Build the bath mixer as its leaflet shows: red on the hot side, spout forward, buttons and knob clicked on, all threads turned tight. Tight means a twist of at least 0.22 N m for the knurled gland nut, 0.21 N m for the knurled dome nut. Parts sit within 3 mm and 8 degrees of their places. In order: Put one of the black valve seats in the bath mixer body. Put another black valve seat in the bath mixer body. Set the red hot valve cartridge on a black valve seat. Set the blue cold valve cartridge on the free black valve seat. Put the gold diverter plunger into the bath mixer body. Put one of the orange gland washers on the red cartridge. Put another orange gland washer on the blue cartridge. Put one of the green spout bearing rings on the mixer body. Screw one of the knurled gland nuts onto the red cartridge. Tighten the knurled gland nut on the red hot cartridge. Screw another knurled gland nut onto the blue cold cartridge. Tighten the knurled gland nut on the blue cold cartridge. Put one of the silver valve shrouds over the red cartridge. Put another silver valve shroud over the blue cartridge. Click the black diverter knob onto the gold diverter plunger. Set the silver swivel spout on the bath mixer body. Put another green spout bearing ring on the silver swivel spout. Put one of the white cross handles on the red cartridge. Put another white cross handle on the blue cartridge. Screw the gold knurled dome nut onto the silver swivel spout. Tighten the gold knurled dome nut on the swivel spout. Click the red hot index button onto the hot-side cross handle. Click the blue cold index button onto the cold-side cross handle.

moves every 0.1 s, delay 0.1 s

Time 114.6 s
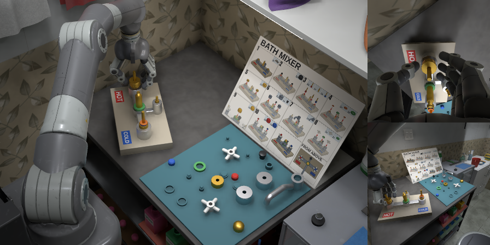C545 R458810617501600502598499521045t500465676i530532678m500533678r470532678e439704526

R501499499499448499500
R501500499499448499500
R501500499499448500500
R501500499499448500500
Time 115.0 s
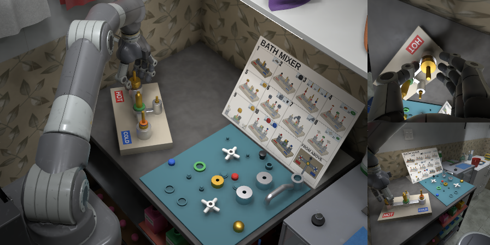C545 R458810617501600501543498590045t500465676i530533678m500533678r470533678e445703525

R501500499500449500500
R500500499500450499500
R501500500500450499500
R501500500500450500500
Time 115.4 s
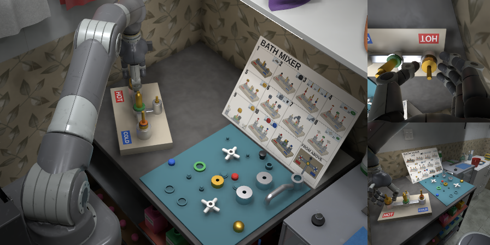C545 R459810617501600502466499594045t500465676i530533678m500533678r470533678e449703525

R502500500499451499500
R500499500499451499500
R499500500500451500500
R500500500500450500500
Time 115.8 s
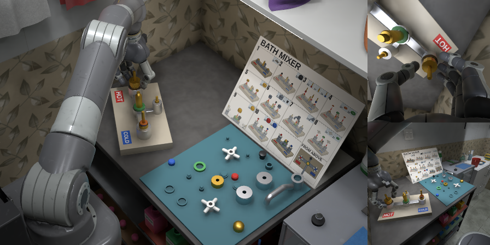C545 R459810617501600501415500553045t500465676i530533678m500533678r470533678e452704524

R501500500500450499500
R500499501500451499500
R499500501500451499500
R501500500500454500500
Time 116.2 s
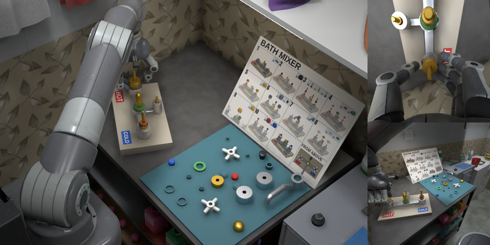C545 R459810617501600502402501478045t500465676i530533678m500533678r470533678e456705524

R501500500499460500500
R500500500500472499500
R499500500500487500500
R500499500500497500500
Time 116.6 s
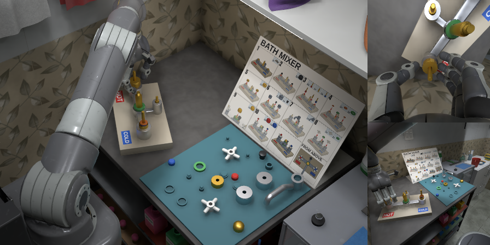C545 R459810617501600502426502432045t500465676i530533678m500533678r470533678e458706524

hold
hold
Rt500507500i500493500m500492500r500493500
R500500500500501500500t500501500i500499500m500499500r500499500
Rt500505499i500498500m500497499r500498500
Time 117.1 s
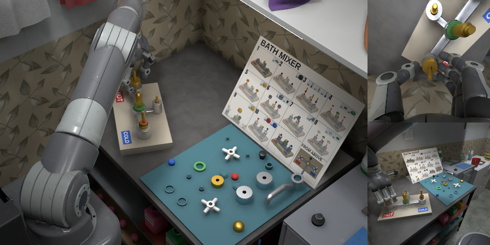C545 R459810617501600501427502432041t500467676i530530678m500531679r470530678e458706524

R501500500500503500500t500507498i500498499m500496498r500498499
R501500500500514500500t500511497i500495499m500493498r500495499
R501499500500527500500t500509497i500496499r500496499
R500499500500539500500t500509498i500494499m500490498r500494499
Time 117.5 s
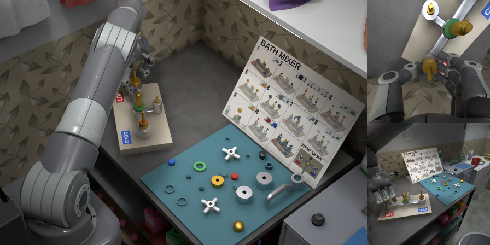C545 R459810617501600501420501440035t500473674i530528677m500531678r470528677e457706524

R500500499500546500500t500508498m500489498
R500499499500549500500
R499499499499550501500t500508498i500497500m500488498r500497500
R499500499500550501500t500509498m500487498
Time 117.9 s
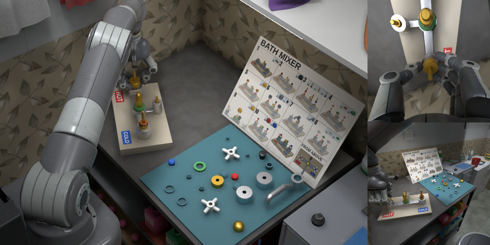C545 R459810617501600500400501502033t500475674i530523676m500531678r470523676e455705524

R499500499500549500500i500498500m500487497r500498500
R499500499500549500500t500510497i500498500r500498500
R499500500500550500500t500510497m500486497
R499500500500550500500
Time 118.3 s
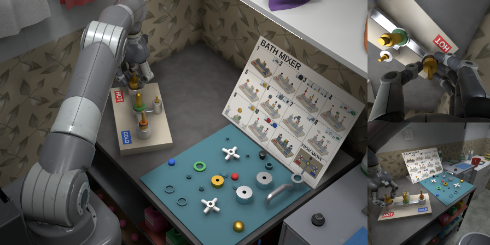C545 R459810616500600500430500571033t500475675i530520676m500531679r470521676e451704525

R499500500500550500500i500499500r500499500
R499500501500550500500
R499500501500551500500
R499500501500551500500
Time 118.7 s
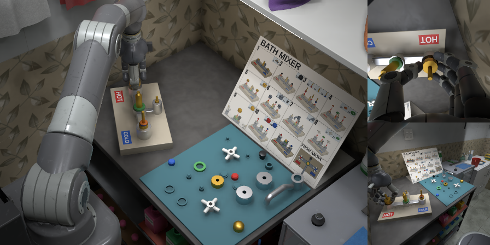C545 R458810616500600500510500600033t500474675i530519676m500530679r470519676e447704525

R500500501500552500500
R500500501500552500500
R500500501500552500500
R500500502500552499500
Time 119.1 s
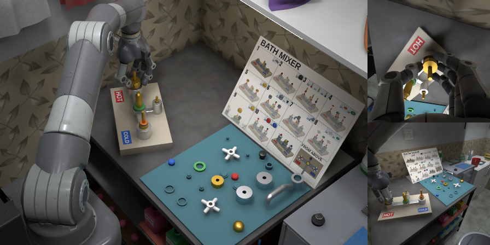C545 R458810616500600500572500570033t500474675i530519676m500530679r470519676e443704526

R500500502500552499500
R500500501500552500500
R501501501500552500500
R501501501500552500500
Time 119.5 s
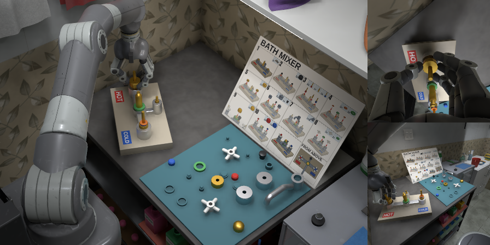C545 R458810617500600500600500496033t500475675i530519676m500530679r470519676e439705527

R501500501500552500500
R501500501500552500500
R501500501500548500500t500511497i500499500m500485496r500499500
R501500500500540500500
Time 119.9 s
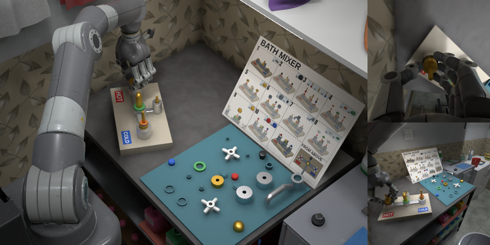C545 R458810618500600500559500419033t500475675i530519676m500530679r470519676e434708528

R501500500500528500500
R500500500500513500500
R500500500500503500500
hold
